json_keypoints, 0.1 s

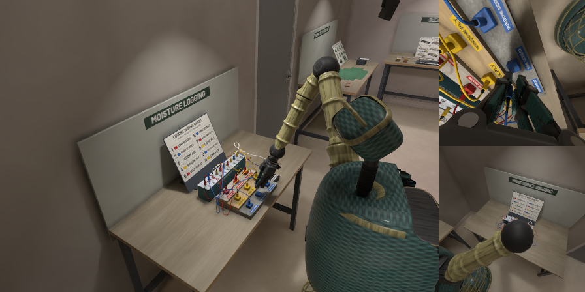R 477 -465 122, 34 20 -92, -50 87 0, 11. Base. Camera 228 808 1166, 31 -80 -52, -94 -33 -5
{"arm": {"points": [435.2, -489.0, 232.6, 484.3, -479.1, 122.4, 468.7, -451.9, 122.3]}, "base": [0.0, 0.0, 0.000]}

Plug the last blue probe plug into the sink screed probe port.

{"arm": {"points": [433.7, -490.9, 229.0, 480.1, -476.2, 118.9, 470.0, -458.5, 118.9]}}
